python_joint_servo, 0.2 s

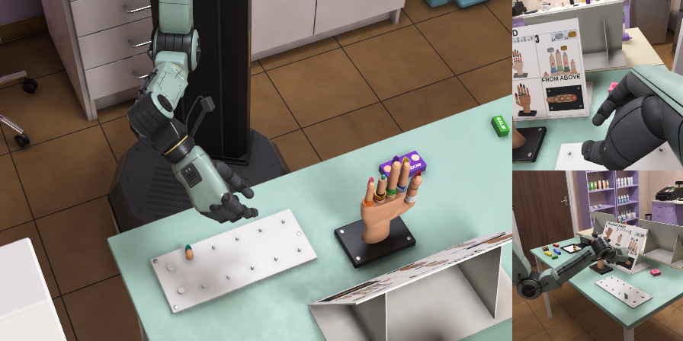R joints -4 13 106 43 -83 11, 589 232 177, -20 65 -73, 95 30 0, 13, tips 19 33 148, 20 79 150, 8 52 89, -13 49 79. Torso joints 669. Base. Camera 1562 367 1562, -60 -8 -79, -14 99 1
arm.servo_j([-0.069, 0.227, 1.857, 0.746, -1.454, 0.188])
arm.gripper.move(0.013)
arm.move_thumb(0.019, 0.033, 0.148)
arm.move_index(0.020, 0.079, 0.150)
arm.move_middle(0.008, 0.052, 0.089)
arm.move_ring(-0.013, 0.049, 0.079)
torso.move(0.669)
base.move(0.000, 0.000, 0.000)

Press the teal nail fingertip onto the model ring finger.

arm.servo_j([0.035, 0.240, 1.764, 0.816, -1.474, 0.069])
arm.gripper.move(0.014)
